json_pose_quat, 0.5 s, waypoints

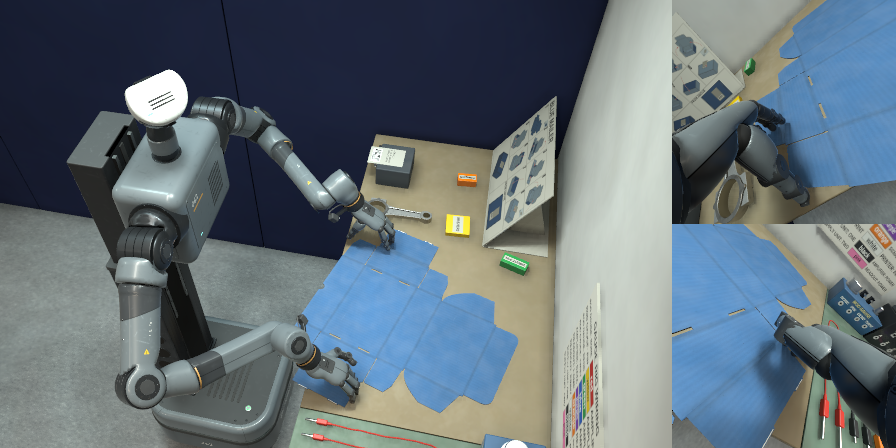R 485 -237 821, -7 0 -100, 100 -1 -7, 1, tips 58 90 67, 29 109 122, 6 104 125, -18 107 121. L 489 229 837, -7 0 -100, -100 1 7, 96, tips 17 13 122, 29 -106 123, 6 -107 125, -18 -107 121. Base. Camera 709 -998 2406, -16 62 -77, 97 23 -2
{"right": {"position": [0.485, -0.237, 0.821], "rotation": [0.022, -0.709, -0.704, 0.025], "gripper": 0.001, "thumb": [0.058, 0.090, 0.067], "index": [0.029, 0.109, 0.122], "middle": [0.006, 0.104, 0.125], "ring": [-0.018, 0.107, 0.121]}, "left": {"position": [0.489, 0.229, 0.837], "rotation": [0.027, 0.704, -0.709, -0.024], "gripper": 0.096, "thumb": [0.017, 0.013, 0.122], "index": [0.029, -0.106, 0.123], "middle": [0.006, -0.107, 0.125], "ring": [-0.018, -0.107, 0.121]}, "base": [0.000, 0.000, 0.000]}

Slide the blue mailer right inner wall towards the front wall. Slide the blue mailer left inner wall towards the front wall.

{"right": {"position": [0.484, -0.238, 0.817], "rotation": [0.029, -0.709, -0.703, 0.032], "gripper": 0.005, "index": [0.029, 0.107, 0.123], "middle": [0.006, 0.113, 0.123]}, "left": {"position": [0.591, 0.233, 0.849], "rotation": [0.023, 0.621, -0.783, -0.030]}}
